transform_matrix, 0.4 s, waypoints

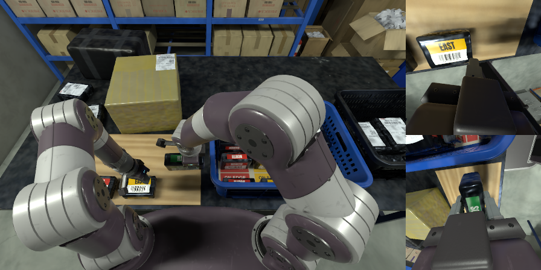R 330 39 300, 21 -1 -98, -98 -4 -21, 48. L 311 243 139, 2 -22 -97, -24 -95 21, 0. Base. Head 0 55. Camera 14 2 906, 57 0 -82, 0 -100 0
right matrix: 0.035 -0.977 0.212 0.330 -0.999 -0.037 -0.006 0.039 0.014 -0.212 -0.977 0.300; gripper: 0.048
left matrix: 0.972 -0.235 0.018 0.311 -0.225 -0.948 -0.224 0.243 0.069 0.213 -0.974 0.139; gripper: 0.000
base: 0.000 0.000 0.000
head: 0.002 0.963

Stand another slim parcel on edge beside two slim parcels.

right matrix: 0.030 -0.996 0.084 0.332 -1.000 -0.031 -0.005 -0.030 0.008 -0.084 -0.996 0.362; gripper: 0.043
left matrix: 0.972 -0.235 0.019 0.310 -0.225 -0.947 -0.230 0.242 0.072 0.219 -0.973 0.139
base: 0.000 -0.001 0.000
